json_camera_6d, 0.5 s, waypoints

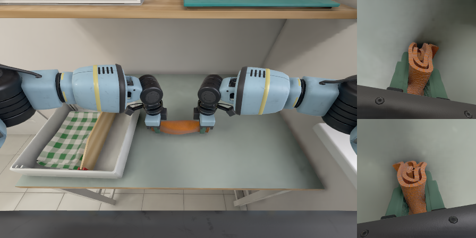R 101 39 578, 0 62 79, -2 79 -62, 20. L -88 39 579, 1 61 79, 3 -79 61, 19. Base. Head 0 52. Camera 1277, 0 -61 -79
{"right": {"position": [0.101, 0.039, 0.578], "rotation": [1.000, 0.013, -0.013, -0.019, 0.786, -0.618], "gripper": 0.020}, "left": {"position": [-0.088, 0.039, 0.579], "rotation": [-0.999, -0.022, 0.025, 0.033, -0.789, 0.613], "gripper": 0.019}, "base": [0.000, 0.000, 0.000], "head": [0.000, 0.909]}

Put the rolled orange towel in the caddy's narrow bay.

{"right": {"position": [0.081, 0.021, 0.501], "rotation": [0.939, 0.270, -0.211, -0.343, 0.740, -0.579], "gripper": 0.015}, "left": {"position": [-0.079, -0.018, 0.532], "rotation": [-0.938, -0.273, 0.216, 0.348, -0.740, 0.576], "gripper": 0.015}, "base": [0.000, 0.000, 0.000], "head": [0.001, 0.909]}
